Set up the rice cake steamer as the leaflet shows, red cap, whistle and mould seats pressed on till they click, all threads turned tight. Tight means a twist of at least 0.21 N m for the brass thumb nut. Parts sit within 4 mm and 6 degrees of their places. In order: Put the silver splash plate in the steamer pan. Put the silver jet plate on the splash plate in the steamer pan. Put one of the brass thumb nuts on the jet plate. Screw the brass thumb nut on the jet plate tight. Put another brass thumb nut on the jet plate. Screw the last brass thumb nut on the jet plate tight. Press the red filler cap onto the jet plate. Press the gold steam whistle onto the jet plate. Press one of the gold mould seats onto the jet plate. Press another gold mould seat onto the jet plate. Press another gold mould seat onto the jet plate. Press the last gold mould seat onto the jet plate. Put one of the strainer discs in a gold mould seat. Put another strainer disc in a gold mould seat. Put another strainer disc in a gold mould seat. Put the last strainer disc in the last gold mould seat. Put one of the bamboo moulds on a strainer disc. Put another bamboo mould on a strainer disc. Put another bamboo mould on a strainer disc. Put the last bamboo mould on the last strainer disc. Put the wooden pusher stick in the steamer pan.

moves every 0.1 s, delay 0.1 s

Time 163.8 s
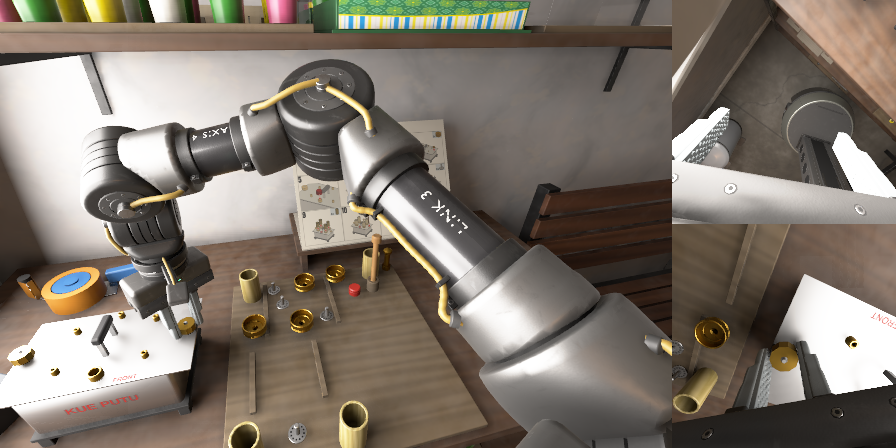C532 R439606337500600500430500428027e499522338 L376568234500600500576500565110e382491171 E466532

hold
hold
R501500501500500500512
hold
R501500501500499500500
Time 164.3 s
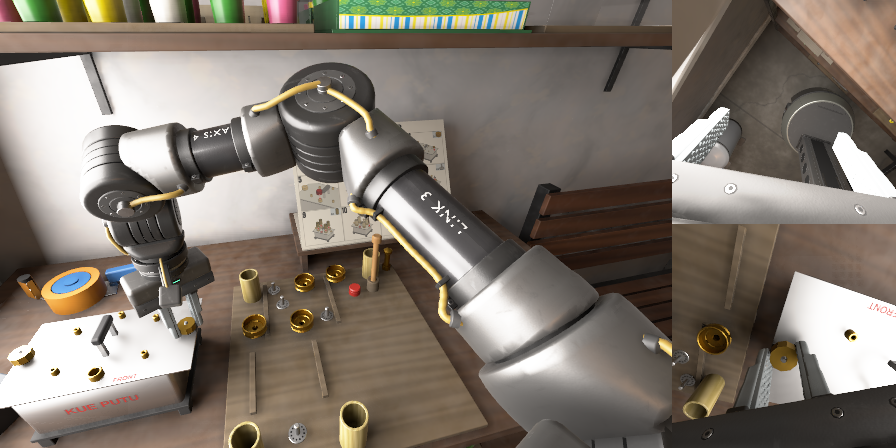C532 R439606337500600500429500430026e499522338 L376568234500600500576500565110e382491171 E466532

hold
R500498499e500495497
R500492499
R502484500
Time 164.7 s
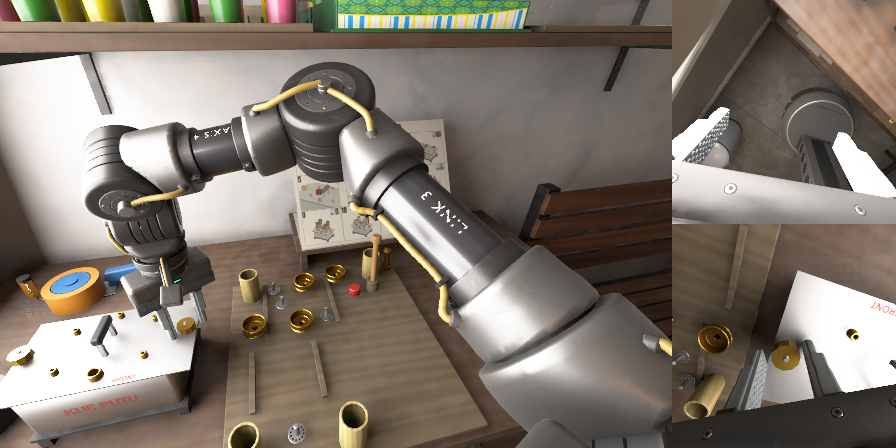C532 R439606337500600500429500430038e499522337 L376568234500600500576500565110e382491171 E466532

R508479505500497500500
R517479511500495499506e515477497
R530487520500491498500e523478503
R540496526500488497500e529486511
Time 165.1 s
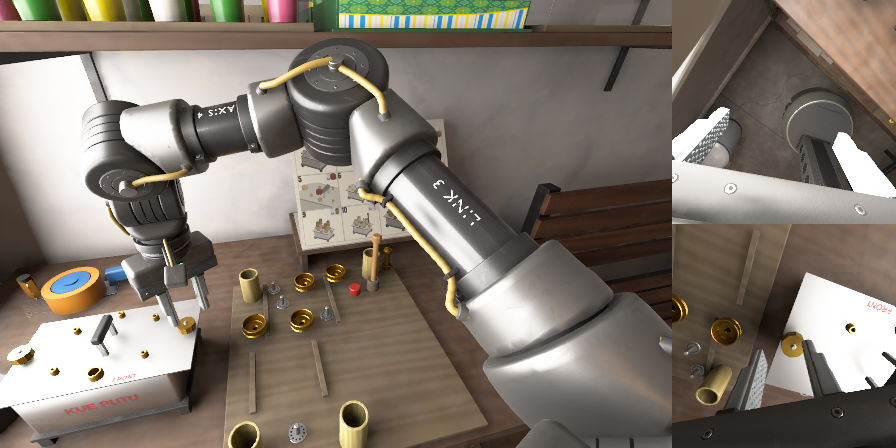C532 R443598340500600500433500426038e505513336 L376568234500600500576500565110e382491171 E466532

R546505530499486497500e533495517
R547509532499485496500
R547510532499485496500
R546509531500486497500
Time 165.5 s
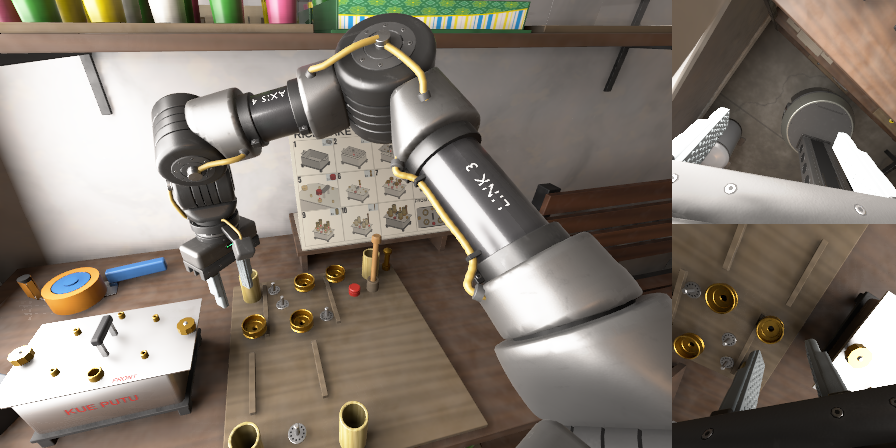C532 R462600352505600500449502414044e519512343 L376568234500600500576500565110e382491171 E466532

R547509530499486497500
R547509531499486496500e529500509
R548510532499485496500e526499507
R546509531499485496500e526500506
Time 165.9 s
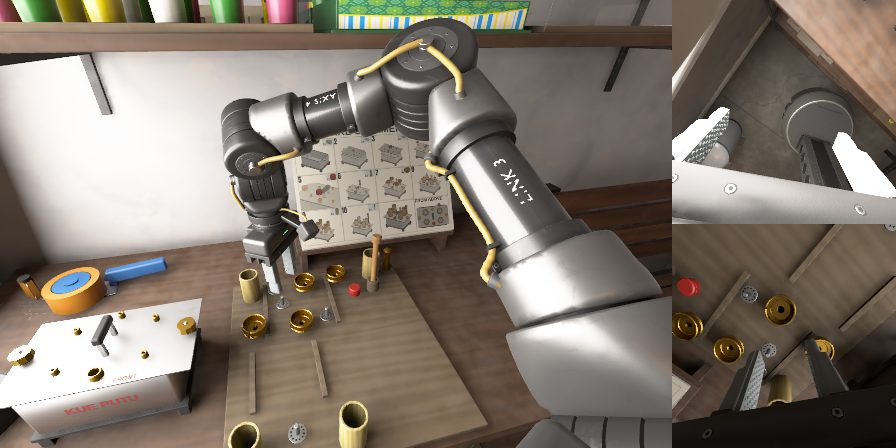C532 R481604365510600500468503405044e531512348 L376568234500600500576500565110e382491171 E466532

R547509531499485497500e528507509
R547509531499486497500e527511510
R546510531498486496500
R543510529498487496500
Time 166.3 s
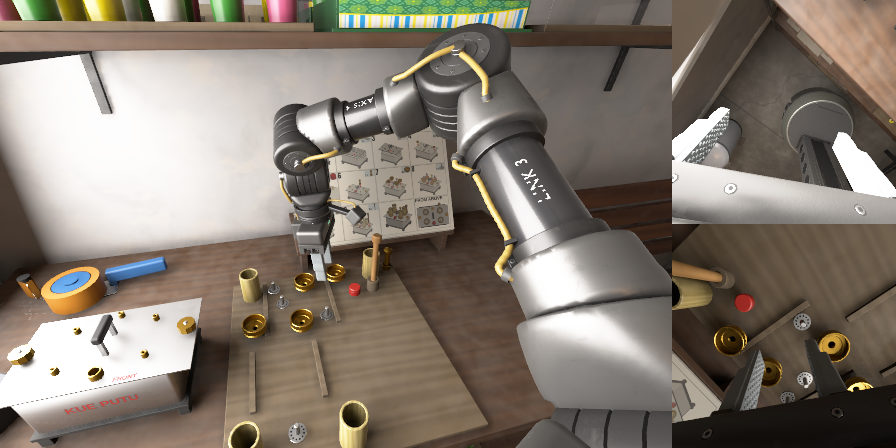C532 R500607378514599500488502401044e543515351 L376568234500600500576500565110e382491171 E466532

R531510521499490498500
R519509513500494499500
R509506506500497499500
R503502502
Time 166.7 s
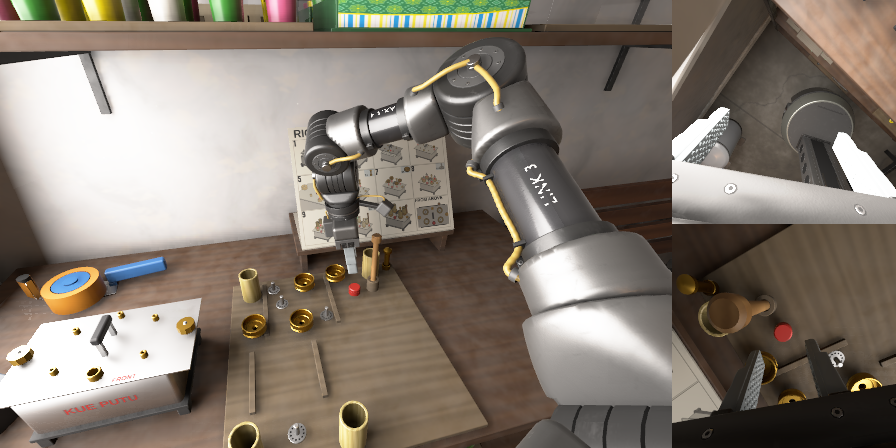C532 R511611385516599500500500400044e547518353 L376568234500600500576500565110e382491171 E466532

hold
hold
hold
hold
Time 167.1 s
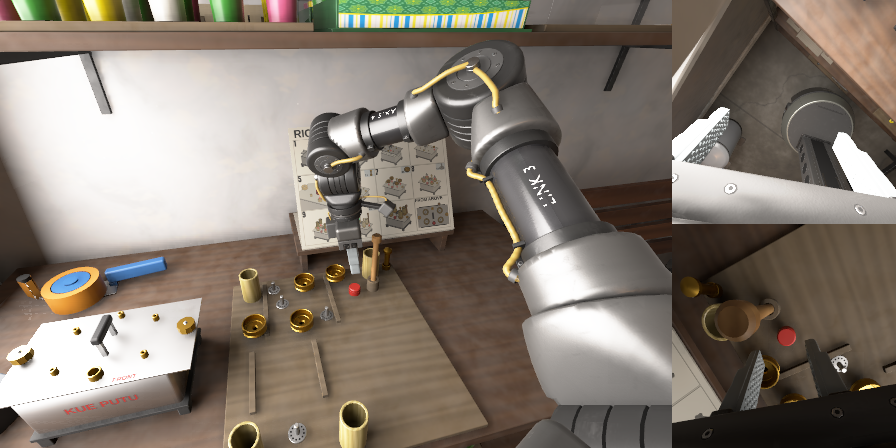C532 R512612386517599500501500400044e547518353 L376568234500600500576500565110e382491171 E466532

hold
hold
R500500499
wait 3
R500507500
R500515500
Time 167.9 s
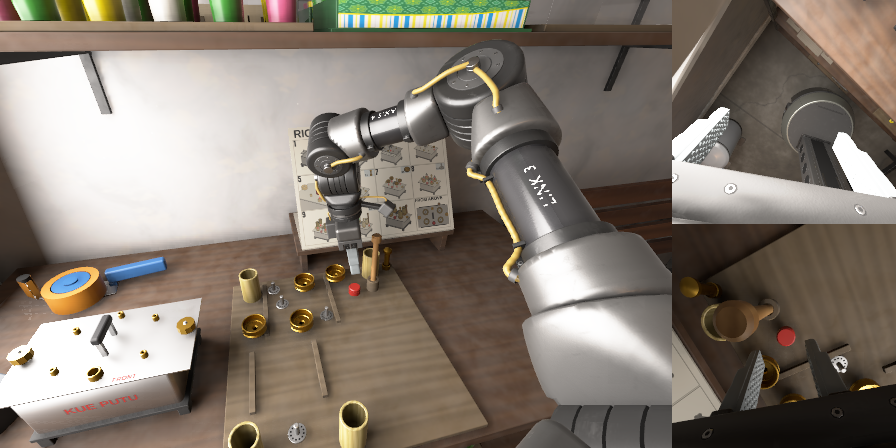C532 R512612386517599500501500400044e547518353 L376568234500600500576500565110e382491171 E466532

R501523500e502520509
R501527500e503526511
R501529500e501525510
R500528500
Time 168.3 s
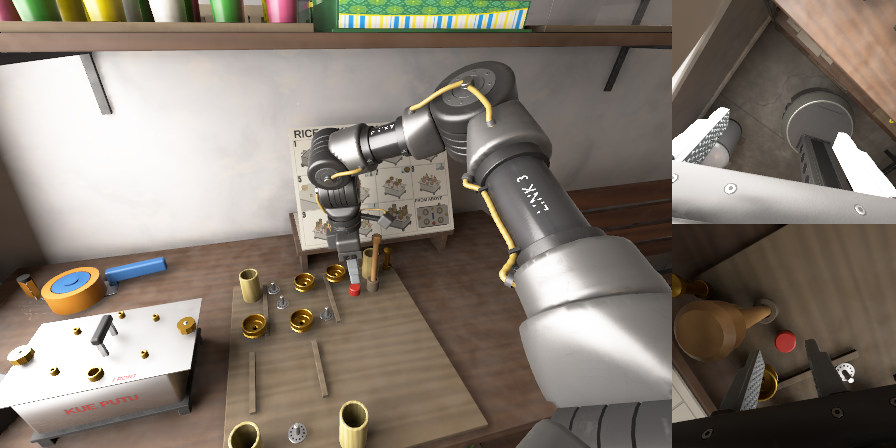C532 R512620386517599500501500400044e547525356 L376568234500600500576500565110e382491171 E466532

R500524500
R501520499
R501512500
hold
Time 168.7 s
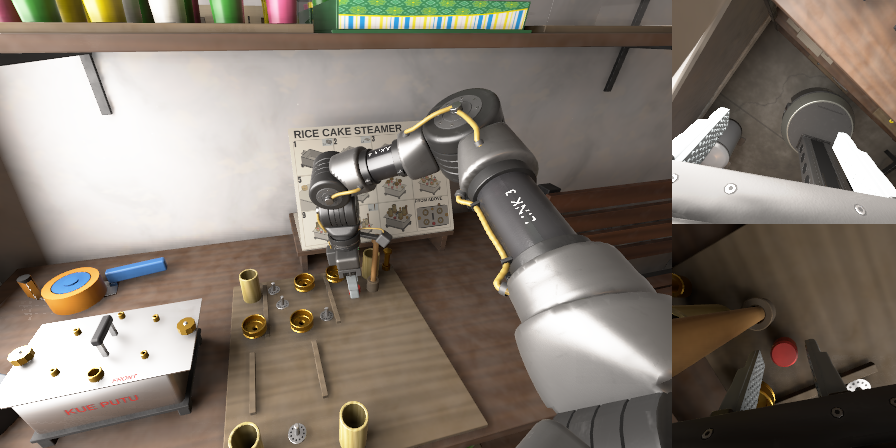C532 R512631385517599500501500400044e547533359 L376568234500600500576500565110e382491171 E466532

R500500500
R500499499500500499460
R500499500500500499460
R500500500500500500460
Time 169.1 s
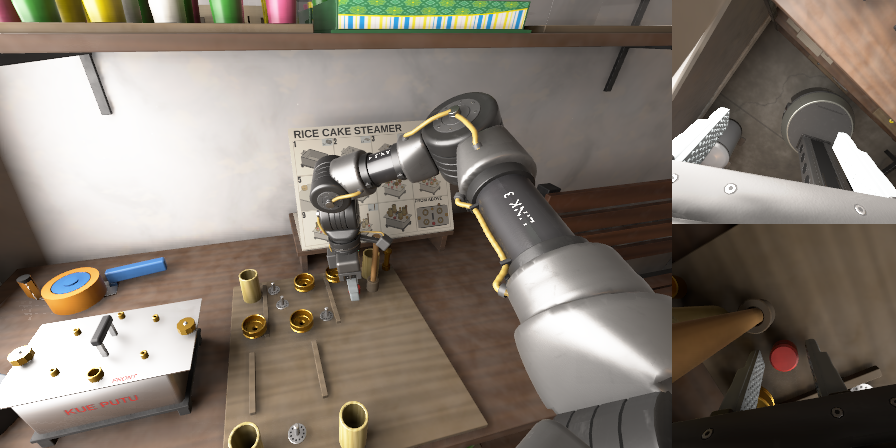C532 R512631386518598500501500400044e546533359 L376568234500600500576500565110e382491171 E466532

R500500500500500500462
hold
hold
hold
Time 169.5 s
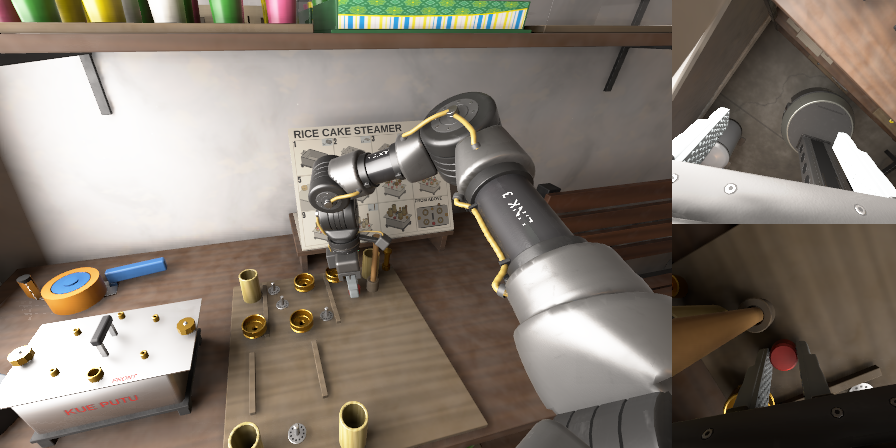C532 R512631386518598500501500400026e546533359 L376568234500600500576500565110e382491171 E466532

hold
R500492499
R498483498500499500500
R491472493500495500500
R483467488500491500500
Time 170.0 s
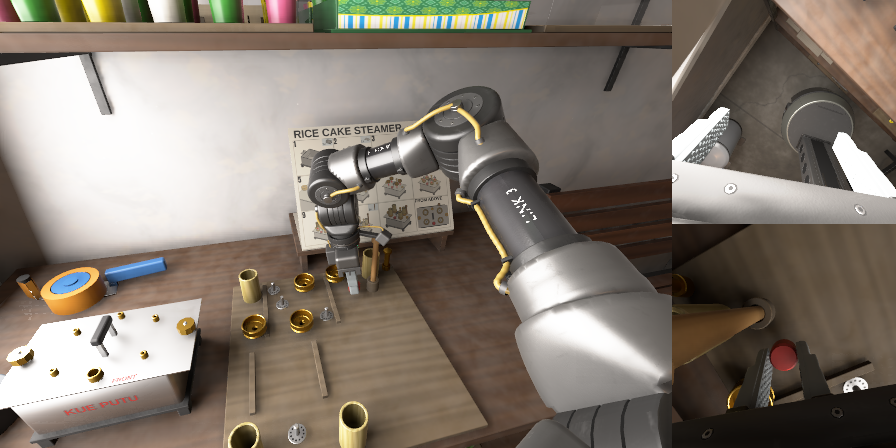C532 R511627385518598500502500400026e547531358 L376568234500600500576500565110e382491171 E466532

R473471481500486500500
R467479477500482500500
R463484474500480500500
R463485474499480500500
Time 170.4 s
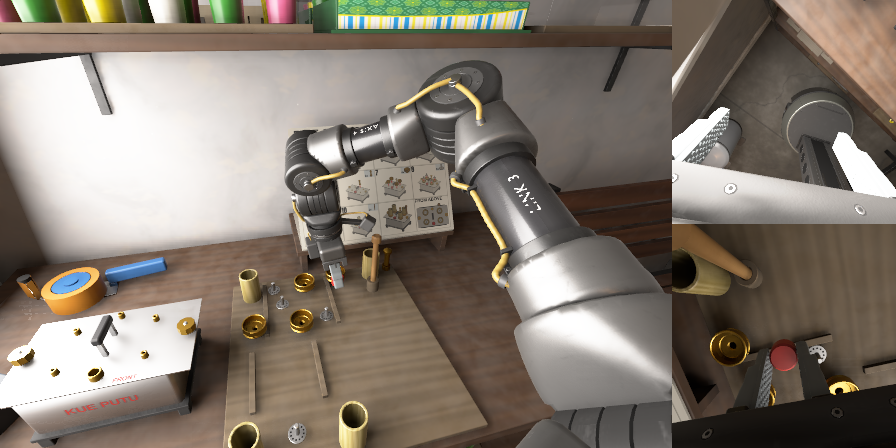C532 R498616376517598505527501404026e540522354 L376568234500600500576500565110e382491171 E466532

R462485474499480500500
R463486474500480500500
R463486473500480500500
R462486473500479500500e471486484
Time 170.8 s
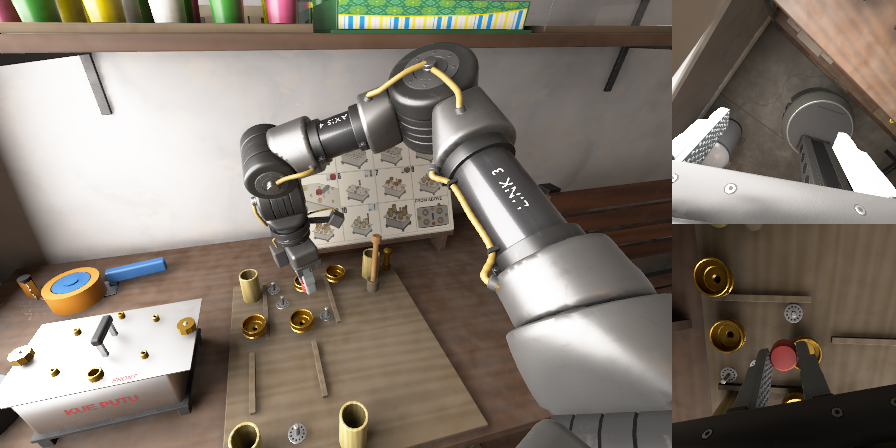C532 R483610365515598509553500415026e528517349 L376568234500600500576500565110e382491171 E466532

R463486474500480500500e471485482
R463485474500480500500
R462485473499480500500
R462486474500480500500
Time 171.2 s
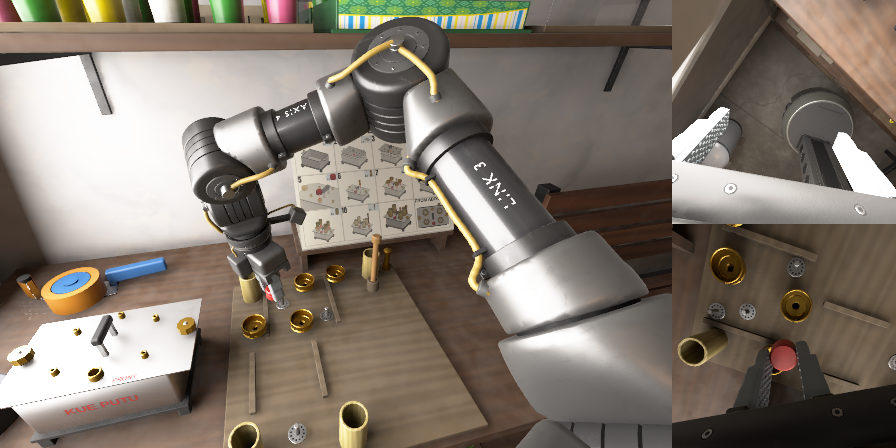C532 R467604354512598513575500434026e516512342 L376568234500600500576500565110e382491171 E466532

R463486474500480501500
R463486474500480501500
R462486474500480500500e474490475
R462487473500480500500e472490472
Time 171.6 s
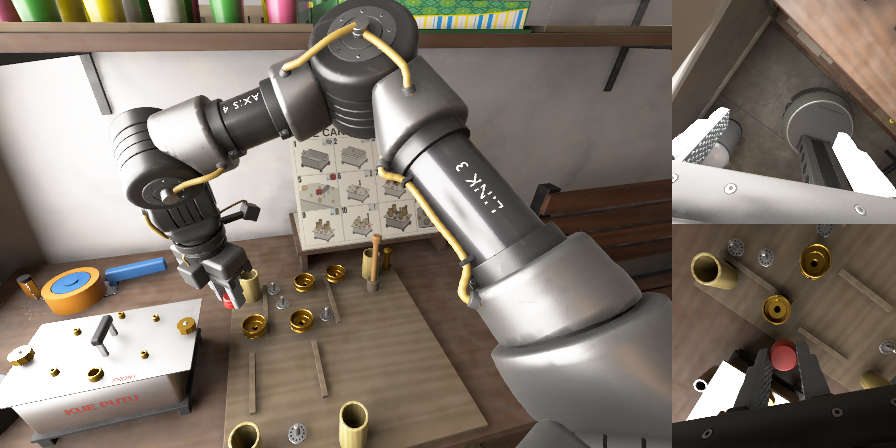C532 R454599345508598516589500455026e508509336 L376568234500600500576500565110e382491171 E466532

R462489473500480500500
R462490473500479500500
R463492474500480500500
R463492474500480501500
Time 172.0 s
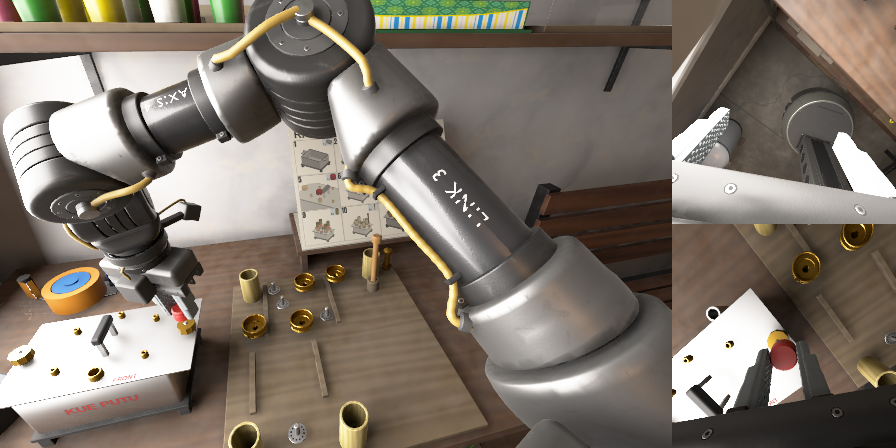C532 R438594334504598517598499482026e497506324 L376568234500600500576500565110e382491171 E466532

R463492473500480501500
R462492473500480500500
R463494474500481500500
R466498476500482500500
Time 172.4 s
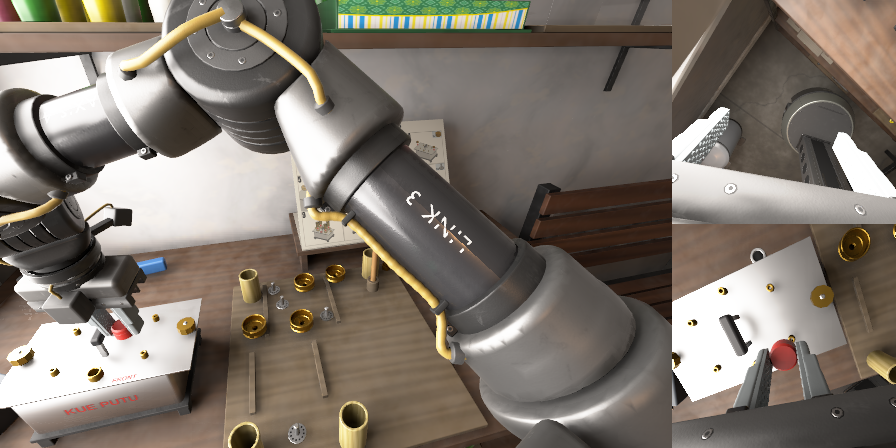C532 R421591321498598518599499514026e484507309 L376568234500600500576500565110e382491171 E466532

R475509482500486501500
R485520489500491501500e488517499
R494525496
R498521499
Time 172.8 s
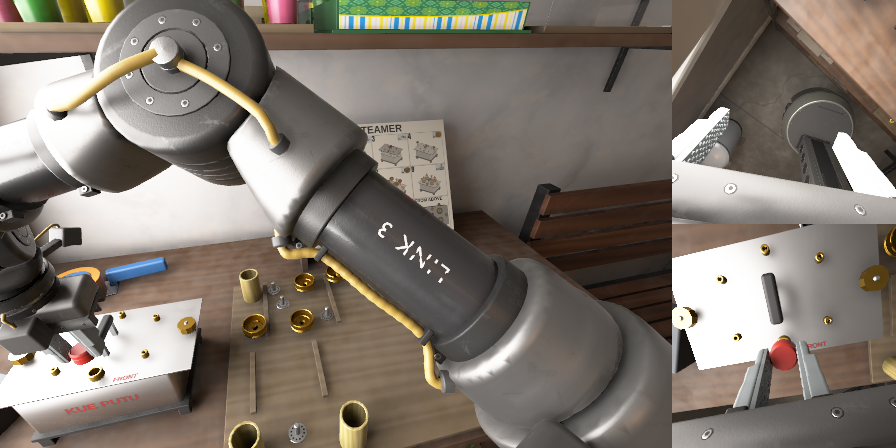C532 R414597316495598517596500528026e479512306 L376568234500600500576500565110e382491171 E466532

R500512500
R500504499500500500500
hold
R501500500
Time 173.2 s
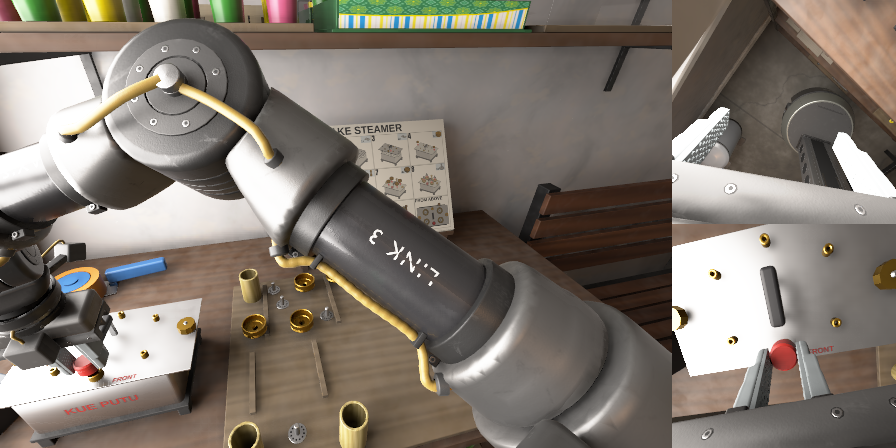C532 R414600316495598517596500528026e478514307 L376568234500600500576500565110e382491171 E466532

hold
R500501501
R501503500
R501505500
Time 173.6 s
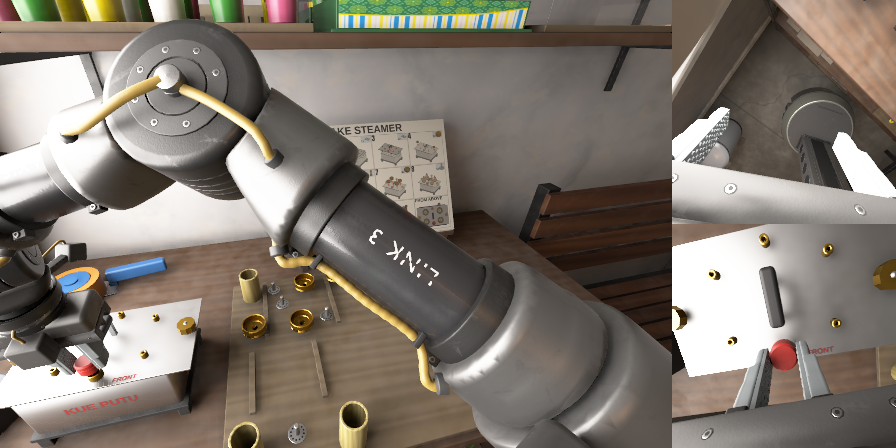C532 R414601316495598517596500528026e478515307 L376568234500600500576500565110e382491171 E466532

R501506500
R500507500
R500508500
R500506500
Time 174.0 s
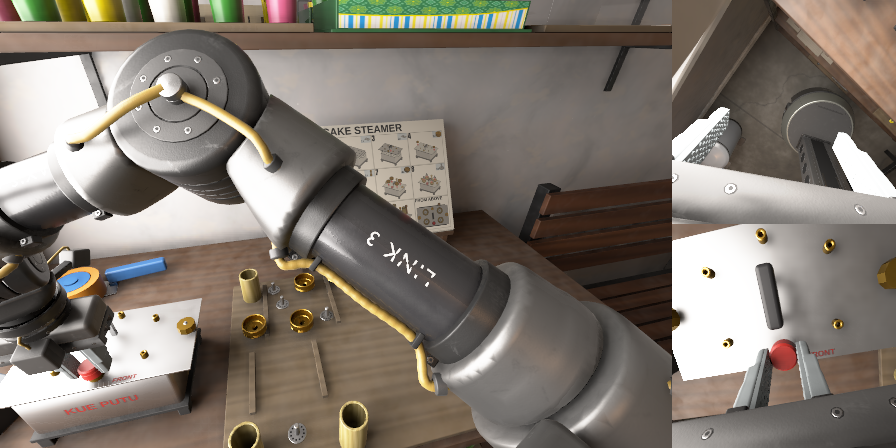C532 R414603316495598517596500528026e478516308 L376568234500600500576500565110e382491171 E466532

hold
hold
hold
R500504500
R500509500
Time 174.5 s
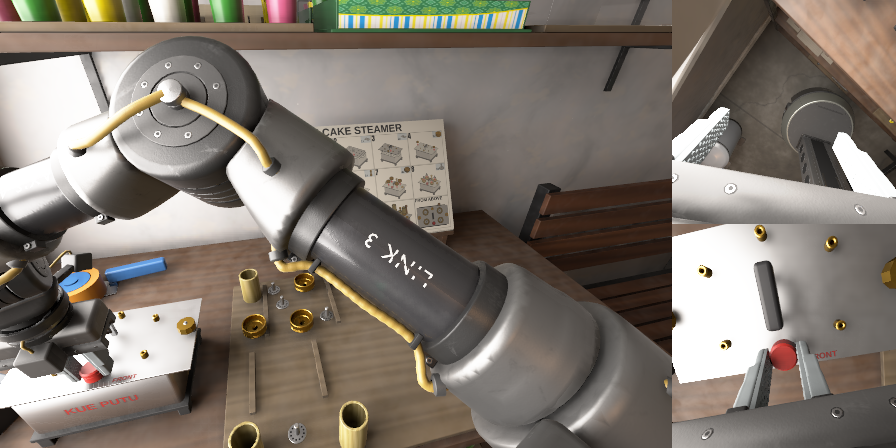C532 R414605316495598517596500528026e477517309 L376568234500600500576500565110e382491171 E466532

R500511500
R500511500
R500512500
R500511500
